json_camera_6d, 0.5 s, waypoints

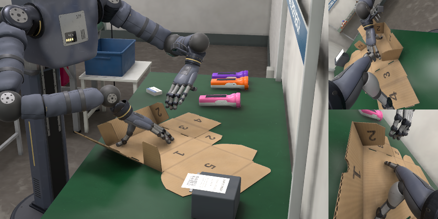R -74 121 1645, 3 93 36, 97 -11 22, 96, tips 10 -37 105, 40 134 106, 3 149 107, -16 132 109, -37 122 87. L 68 -32 1765, 8 89 45, 60 -40 69, 96, tips 15 37 106, 22 -130 107, 4 -130 108, -13 -131 104, -31 -125 84. Base. Camera 1478, -1 -93 -37
{"right": {"position": [-0.074, 0.121, 1.645], "rotation": [-0.248, -0.345, 0.905, 0.968, -0.114, 0.222], "gripper": 0.096, "thumb": [0.010, -0.037, 0.105], "index": [0.040, 0.134, 0.106], "middle": [0.003, 0.149, 0.107], "ring": [-0.016, 0.132, 0.109], "little": [-0.037, 0.122, 0.087]}, "left": {"position": [0.068, -0.032, 1.765], "rotation": [-0.798, -0.216, 0.563, 0.598, -0.401, 0.694], "gripper": 0.096, "thumb": [0.015, 0.037, 0.106], "index": [0.022, -0.130, 0.107], "middle": [0.004, -0.130, 0.108], "ring": [-0.013, -0.131, 0.104], "little": [-0.031, -0.125, 0.084]}, "base": [0.000, 0.000, 0.000]}

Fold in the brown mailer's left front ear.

{"right": {"position": [-0.084, 0.135, 1.659], "rotation": [-0.298, -0.358, 0.885, 0.954, -0.126, 0.270], "gripper": 0.096, "thumb": [0.015, -0.037, 0.107], "index": [0.043, 0.132, 0.107], "middle": [0.006, 0.147, 0.108], "ring": [-0.014, 0.130, 0.111], "little": [-0.037, 0.122, 0.087]}, "left": {"position": [0.163, -0.078, 1.764], "rotation": [-0.765, -0.232, 0.600, 0.610, -0.559, 0.562], "gripper": 0.096, "thumb": [0.015, 0.037, 0.106], "index": [0.021, -0.130, 0.107], "middle": [0.004, -0.131, 0.108], "ring": [-0.013, -0.131, 0.104], "little": [-0.031, -0.124, 0.084]}, "base": [0.000, 0.000, 0.000]}
